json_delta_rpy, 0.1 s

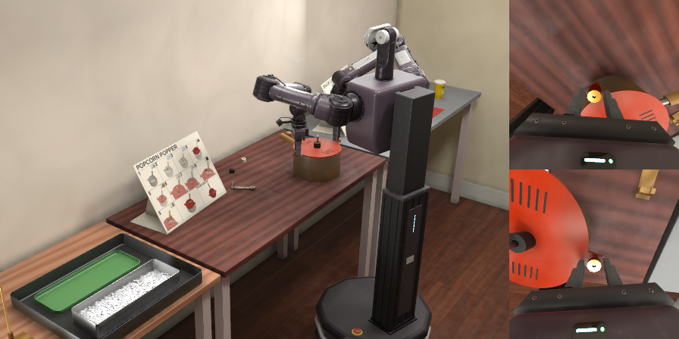R 437 -143 927, -1 1 -100, 46 -89 -1, 36. L 424 113 927, 0 0 -100, 83 -55 0, 36. Base. Camera -1632 1949 2146, 71 -55 -43, -61 -79 0

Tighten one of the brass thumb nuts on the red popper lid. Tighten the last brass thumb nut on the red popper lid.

{"right": {"position": {"x": -0.5, "y": -0.1, "z": 0.3}, "rotation": {"roll": 0.2, "pitch": -0.1, "yaw": 11.9}}, "left": {"rotation": {"roll": 0.0, "pitch": 0.0, "yaw": 11.9}}}
